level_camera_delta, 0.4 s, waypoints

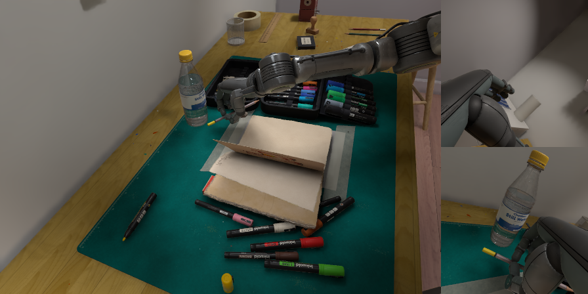R -34 537 697, -27 96 3, -53 -18 83, 0, tips 21 44 128, 22 63 130, 8 52 79, -12 50 70, -26 49 64. L 105 337 -363, -82 0 57, 56 20 80, 114, tips 18 13 147, 25 -124 148, 5 -124 149, -15 -125 145, -33 -123 122. Camera 589, -6 68 73, 100 9 0

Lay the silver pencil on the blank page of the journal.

R592495442498519498500t500504498i501496498m500501498r500500498l500500499 L500500500500500500500
